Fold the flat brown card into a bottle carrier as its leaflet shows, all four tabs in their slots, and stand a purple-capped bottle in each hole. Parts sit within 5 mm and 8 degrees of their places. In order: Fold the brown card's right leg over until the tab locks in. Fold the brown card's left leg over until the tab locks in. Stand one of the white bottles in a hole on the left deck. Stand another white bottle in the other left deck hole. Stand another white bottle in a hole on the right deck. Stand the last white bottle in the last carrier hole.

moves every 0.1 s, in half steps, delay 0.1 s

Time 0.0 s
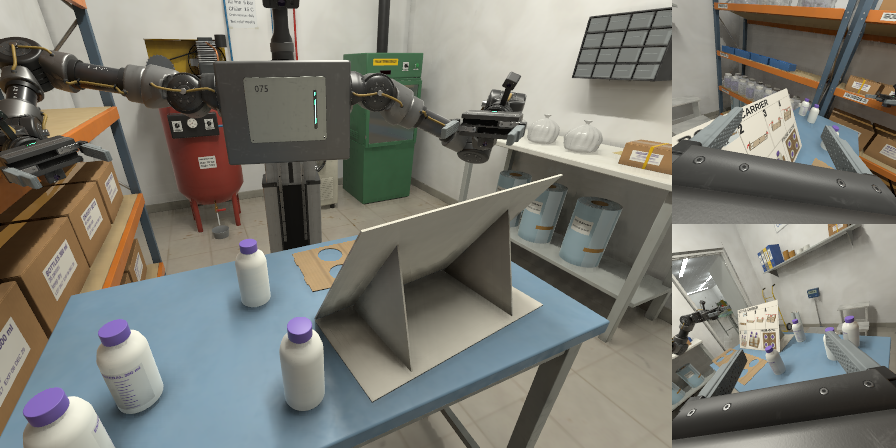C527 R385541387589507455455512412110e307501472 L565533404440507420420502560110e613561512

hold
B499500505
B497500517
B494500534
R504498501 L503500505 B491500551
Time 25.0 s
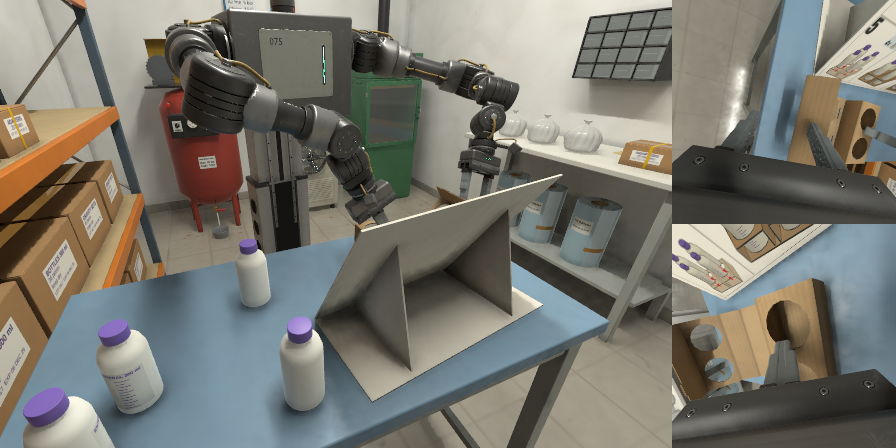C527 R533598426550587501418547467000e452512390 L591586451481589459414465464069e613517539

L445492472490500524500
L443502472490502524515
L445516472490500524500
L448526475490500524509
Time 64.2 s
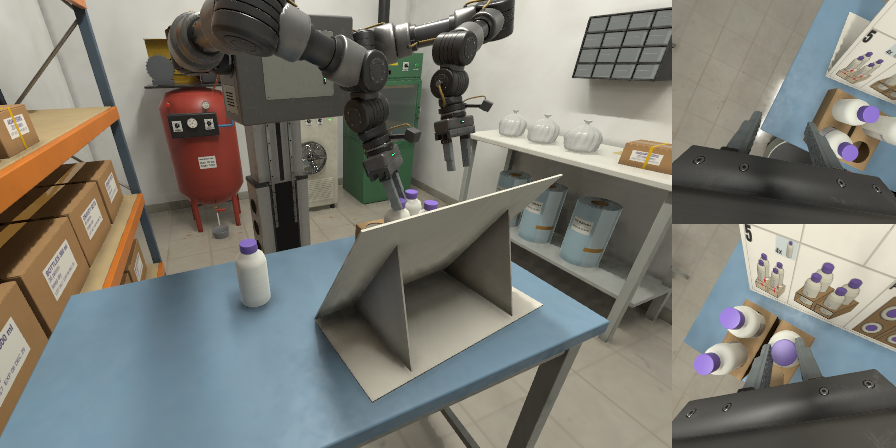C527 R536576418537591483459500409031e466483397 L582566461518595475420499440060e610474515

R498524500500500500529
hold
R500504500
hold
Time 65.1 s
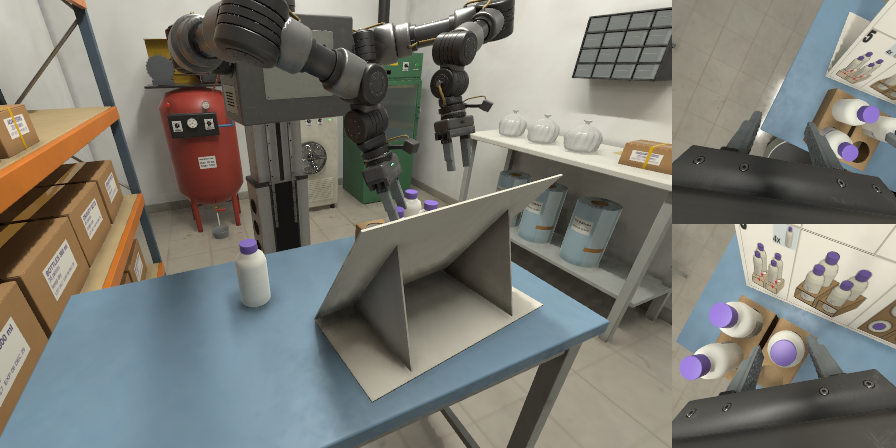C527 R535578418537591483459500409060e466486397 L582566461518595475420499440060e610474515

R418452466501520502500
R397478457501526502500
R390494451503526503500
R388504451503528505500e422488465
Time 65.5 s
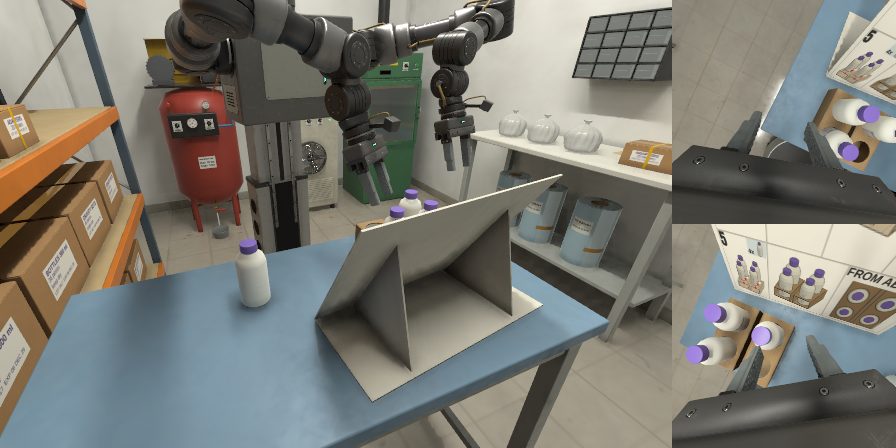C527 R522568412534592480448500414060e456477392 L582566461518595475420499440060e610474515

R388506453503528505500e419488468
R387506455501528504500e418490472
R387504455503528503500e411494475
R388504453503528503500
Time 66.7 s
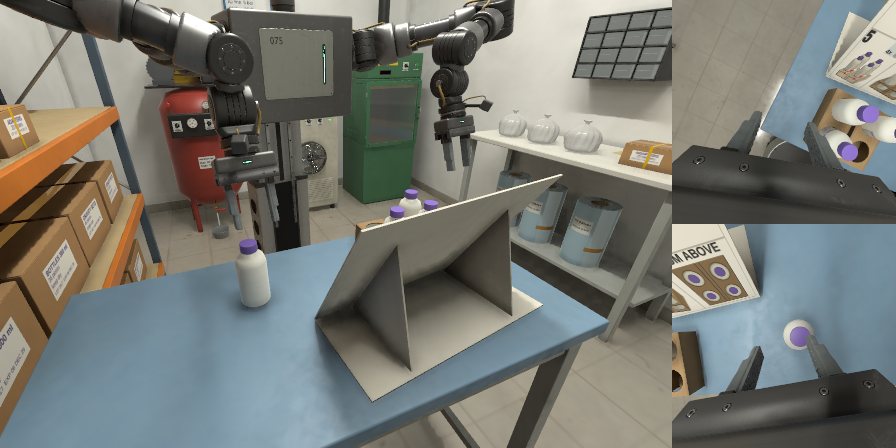C527 R460570387516594471412500452060e402475381 L582566461518595475420499440060e610474515

R485500494500504500500
R495500497
hold
hold
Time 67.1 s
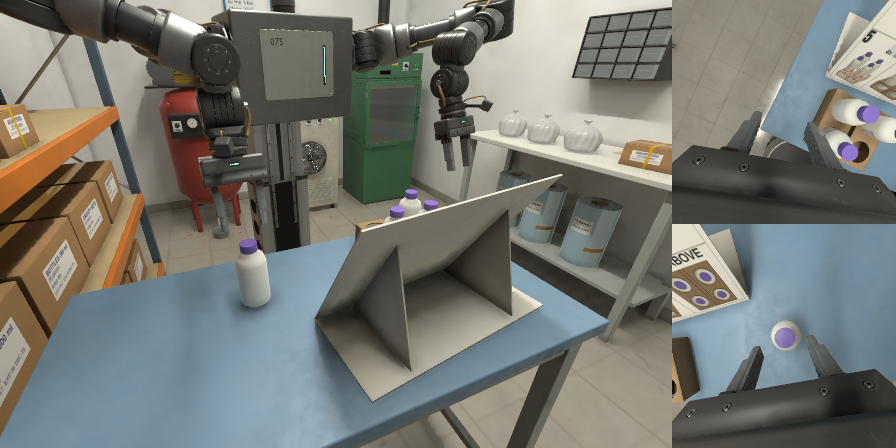C527 R456570385515595471411500455060e398476382 L582566461518595475420499440060e610474515

hold
R501518496
R502536490
R503548486
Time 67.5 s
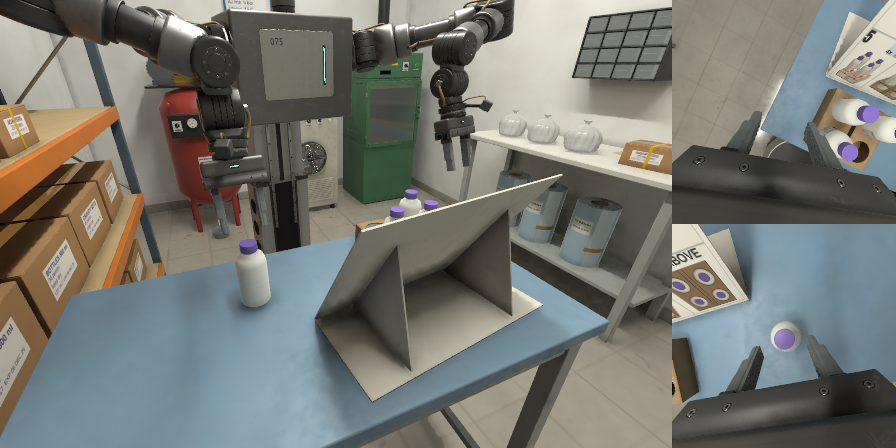C527 R456573384514595471411500455060e398479381 L582566461518595475420499440060e610474515

R503542486
R502530490
R501520496500500500500
R500510498
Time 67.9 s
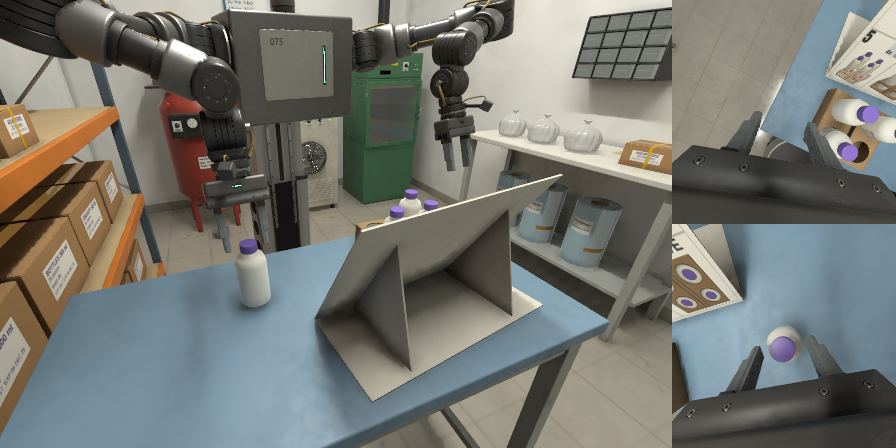C527 R457580382514595471411500455060e398483381 L582566461518595475420500440060e610474515

hold
hold
R500498500500500500460
R500498500500500500460
R500500500500500500460
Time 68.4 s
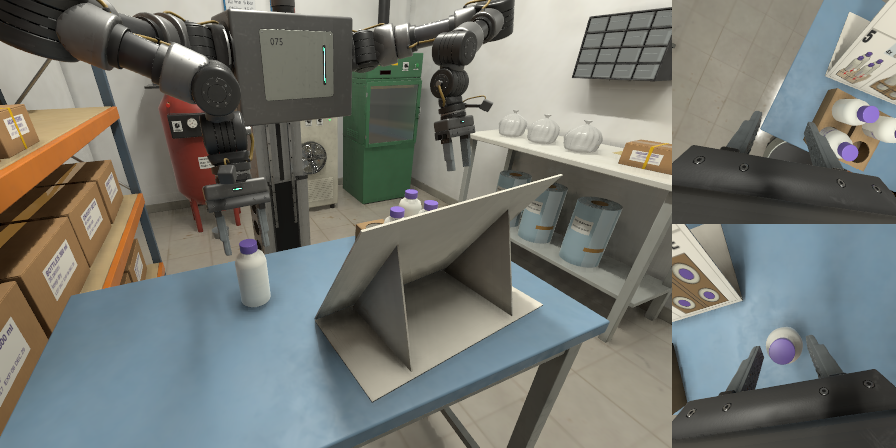C527 R457581382514595471411500455049e398484380 L582566461518595475420500440060e610474515

R500500500500500500460
R500500500500500500465
hold
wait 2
R503464503
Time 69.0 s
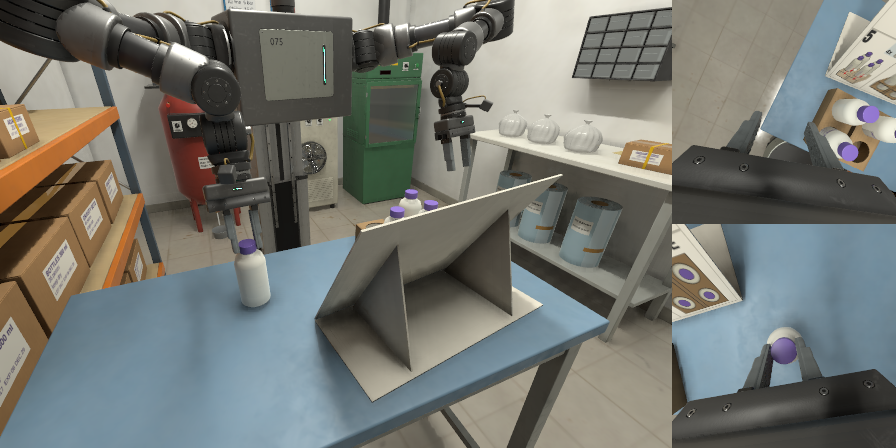C527 R457581382514595471411500455031e398484380 L582566461518595475420500440060e610474515

R510428509500498500500e504438507
R526404527500490500500
R546412548500484502500
R566438567500476502500
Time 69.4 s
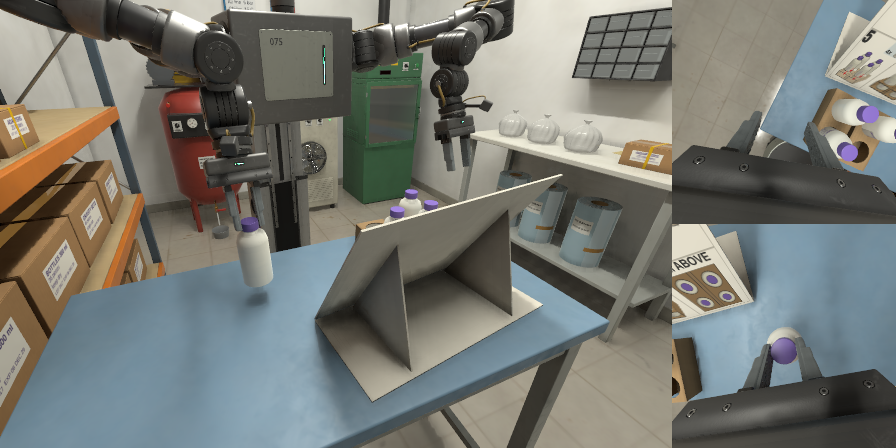C527 R461565386516595472413500450031e402472382 L582566461518595475420500440060e610474515

R582466577500472502500
R589490585502468500500
R590498587502468500500e620486514
R588500589502468500500e618488522
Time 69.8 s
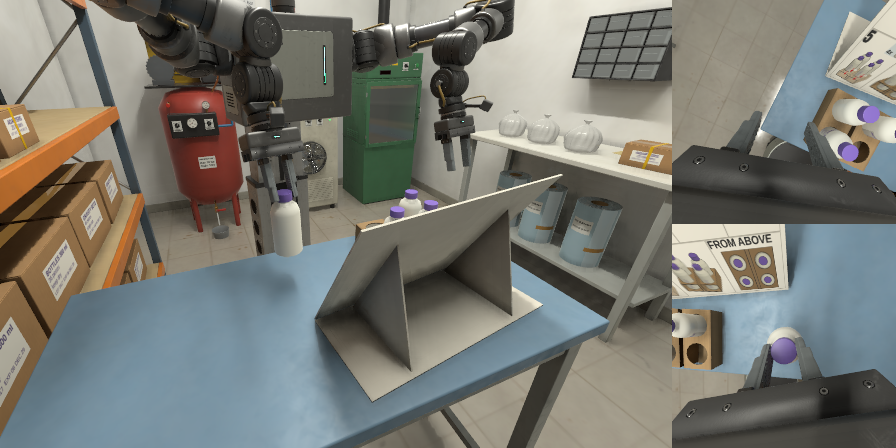C527 R476561400520595475423499436031e418467383 L582566461518595475420500440060e610474515

R587500591500468500500e619492528
R590502587500468498500e609500532
R593502584500468498500e606502538
R596504579500468498500e597506540
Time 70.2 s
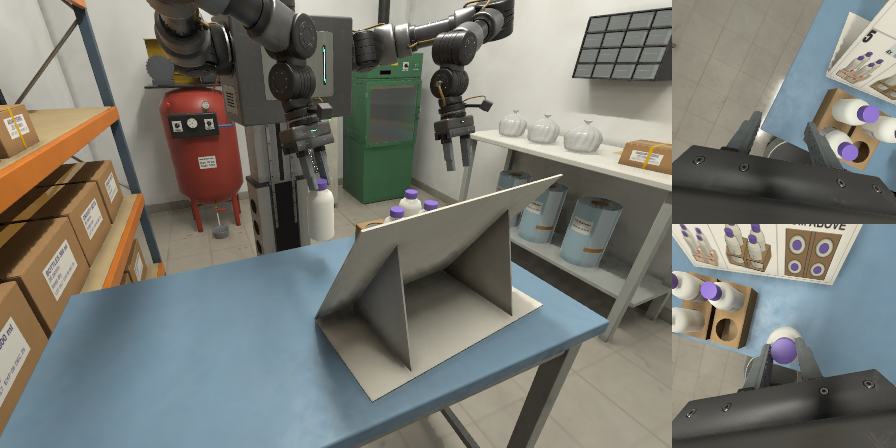C527 R493561417525595480439499421031e441466388 L582566461518595475420500440060e610474515

R598506573502468500500
R602508565502468500500
R603508558500470500500
R592510547500474498500
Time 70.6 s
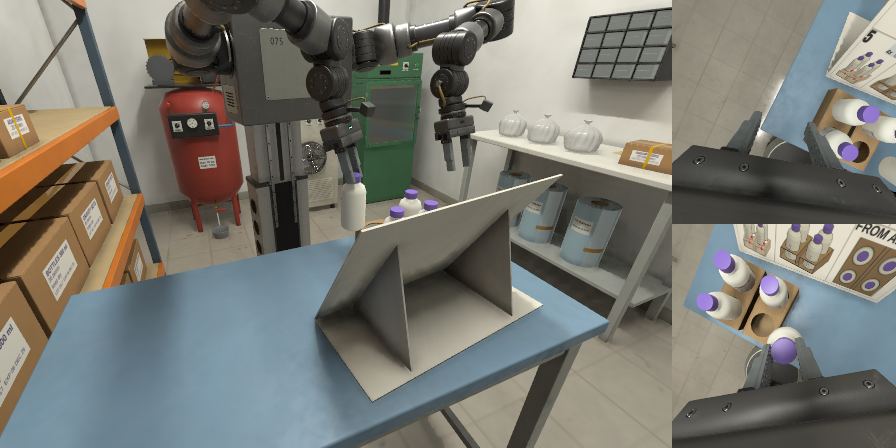C527 R513563431528595486457499410031e459468396 L582566461518595475420500440060e610474515

R576510535500480498500
R551506520500486498500
R528502511
R512500503500496498500
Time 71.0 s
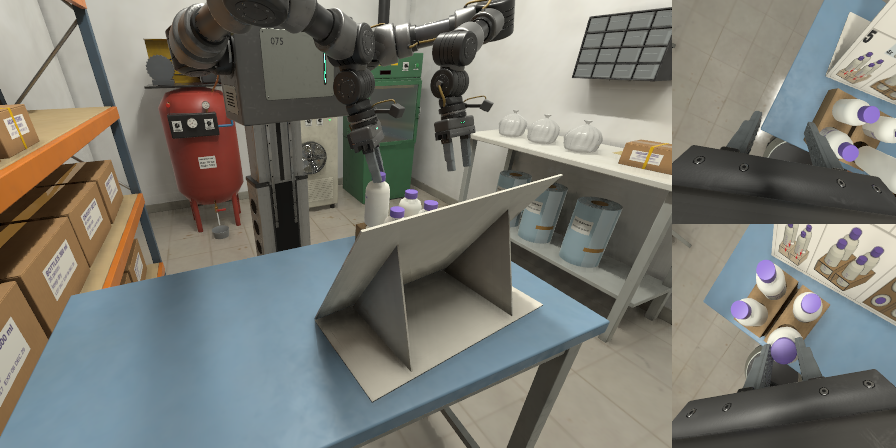C527 R526565437530595490469500405031e469472402 L582566461518595475420499440060e610474515

hold
hold
hold
R500512500
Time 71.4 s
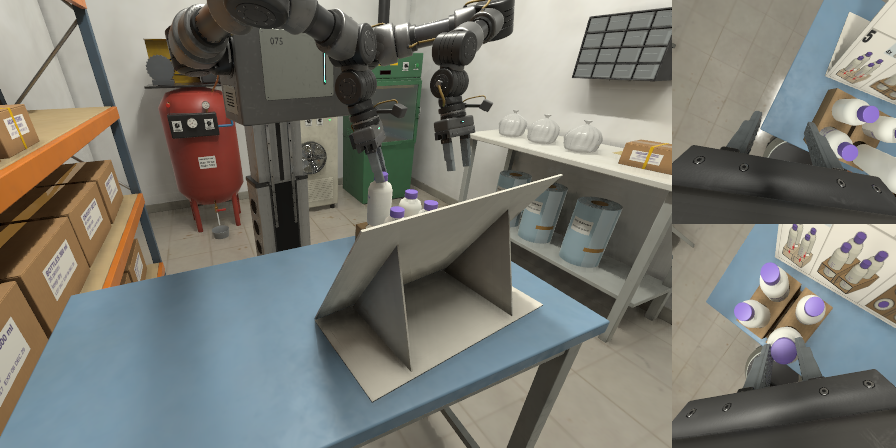C527 R527565437530595491470500405031e470473402 L582566461518595475420500440060e610474515

R500526502498500500500
R498540501e510522502
R498546500
R498552500
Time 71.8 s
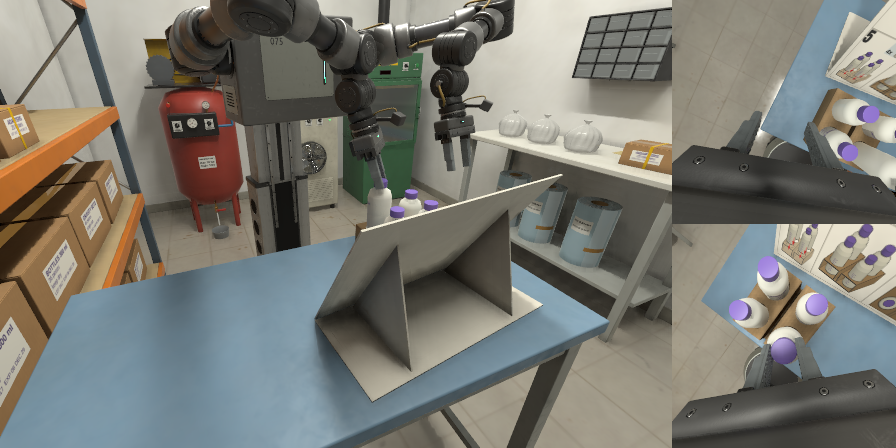C527 R527571437531595490470499405031e472477403 L582566461518595475420499440060e610474515

R500552500
R500540500
R500526500500500500529
R498512501
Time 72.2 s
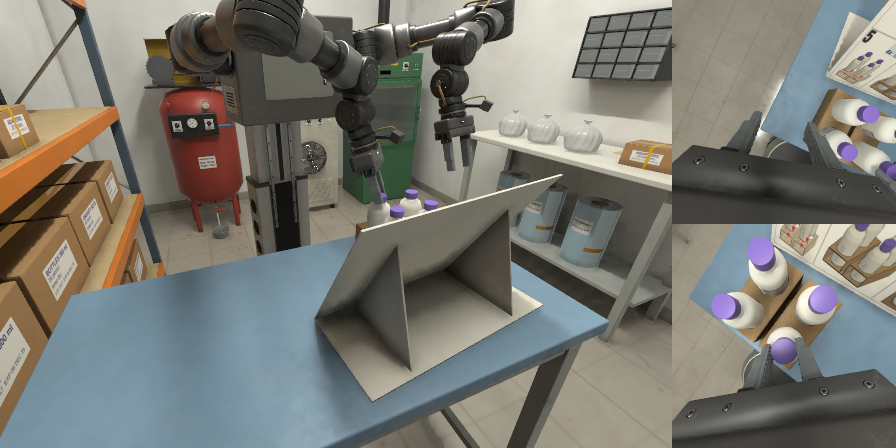C527 R527579437530595490470499405031e473484402 L582566461518595475420499440060e610474515

hold
hold
hold
hold
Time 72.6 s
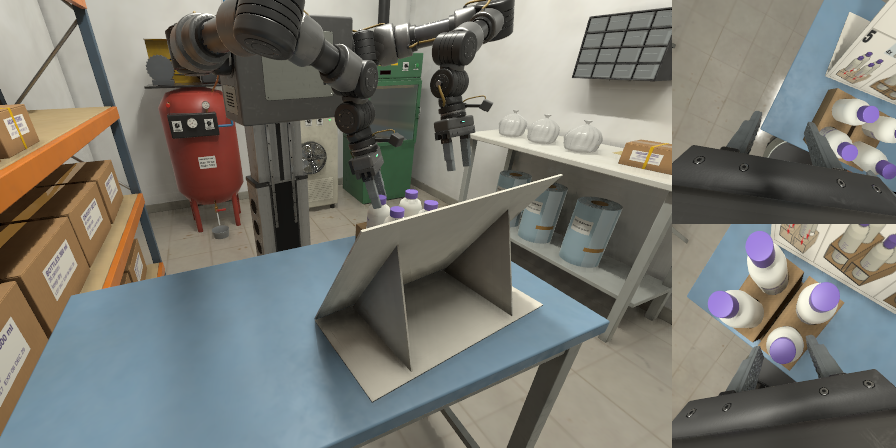C527 R527580437530595490470499405060e473484402 L582566461518595475420499440060e610474515

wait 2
R498462501
R493426502
R485402505
R475404509
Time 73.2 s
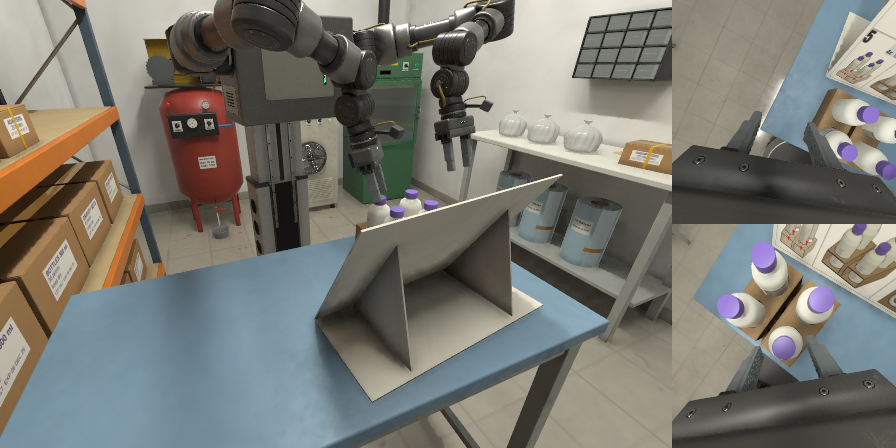C527 R526571438531595490470500405060e471475402 L582566461518595475420499440060e610474515

R475418509
R480438506
R486464505e490466506
R494480501e493476504
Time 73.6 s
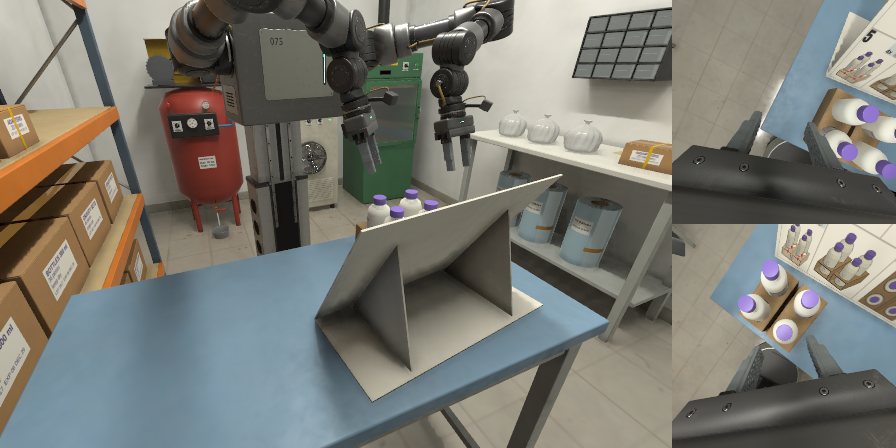C527 R522557439531595490470500405060e467466402 L582566461518595475420499440060e610474515

R498492501
hold
hold
hold
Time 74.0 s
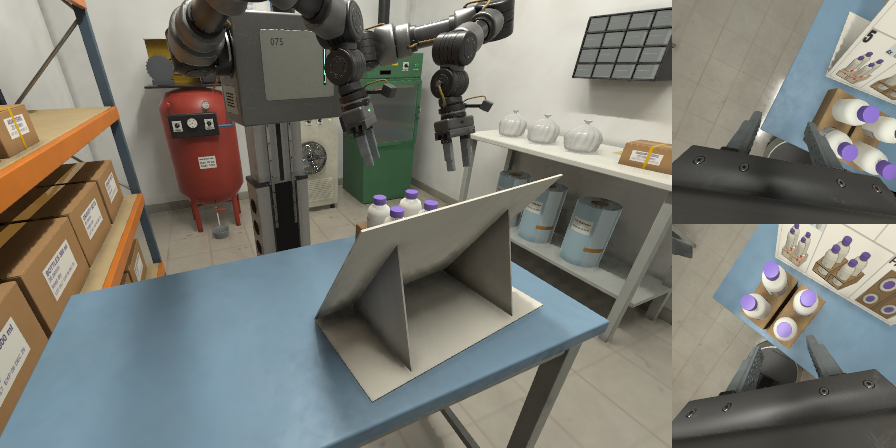C527 R521555439530595490470499405060e466463403 L582566461518595475420499440060e610474515

hold
hold
hold
hold
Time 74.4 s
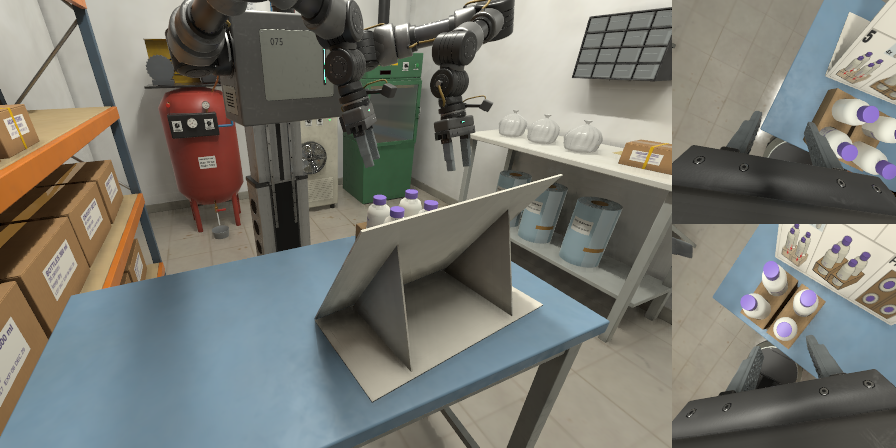C527 R521555439530595490470499405060e466463403 L582566461518595475420499440060e610474515

hold
hold
hold
hold
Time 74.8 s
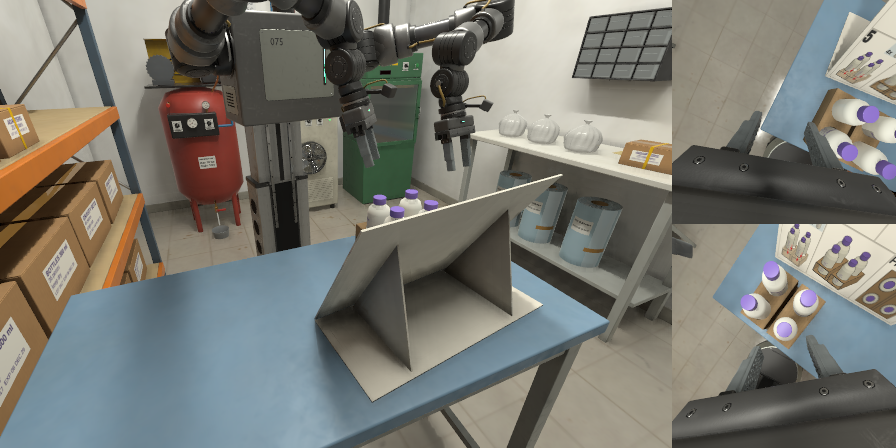C527 R521555439530595490470499405060e466463403 L582566461518595475420499440060e610474515

done
